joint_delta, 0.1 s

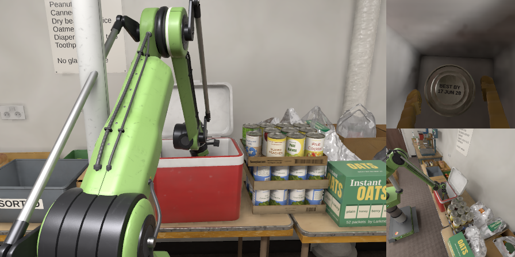R joints -80 52 142 -18 81 64, 269 792 841, 32 10 -94, 29 -96 0, 96. Torso joints 315. Camera 186 -368 1412, 0 96 -28, 100 -1 -2

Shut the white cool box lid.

R497464469499500503500
